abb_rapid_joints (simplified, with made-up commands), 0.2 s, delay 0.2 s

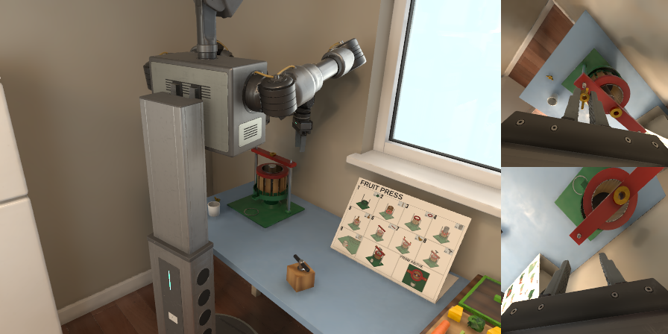R joints 104 10 -121 101 -59 9 -139, 500 -100 1091, 0 1 -100, 67 75 0, 54. L joints 99 17 -115 99 -66 5 9, 515 140 1076, 0 0 -100, 32 -95 0, 17. Torso joints 924. Base. Camera -875 -874 1667, 73 55 -40, 61 -80 1
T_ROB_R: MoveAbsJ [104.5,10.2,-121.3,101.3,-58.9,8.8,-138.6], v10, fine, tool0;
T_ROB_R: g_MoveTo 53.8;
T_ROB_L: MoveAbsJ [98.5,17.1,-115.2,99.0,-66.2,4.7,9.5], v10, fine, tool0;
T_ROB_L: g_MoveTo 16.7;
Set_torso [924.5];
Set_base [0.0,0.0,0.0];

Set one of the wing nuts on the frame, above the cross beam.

T_ROB_R: MoveAbsJ [104.5,10.2,-121.3,101.4,-58.9,8.8,-138.5], v10, fine, tool0;
T_ROB_L: MoveAbsJ [95.4,16.6,-116.3,96.9,-64.6,2.2,8.0], v80, fine, tool0;
T_ROB_L: g_MoveTo 0.0;
Set_base [0.1,0.0,0.0];
